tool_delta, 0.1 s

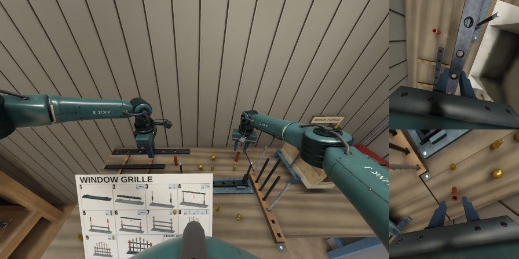R 251 521 508, -1 100 0, -97 -1 24, 38. L -184 414 387, -1 100 -1, 1 -1 -100, 25. Base. Camera 615, 0 60 80, 100 0 0

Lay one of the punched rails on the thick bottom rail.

R500500500 L553508476500500500489 B500500500
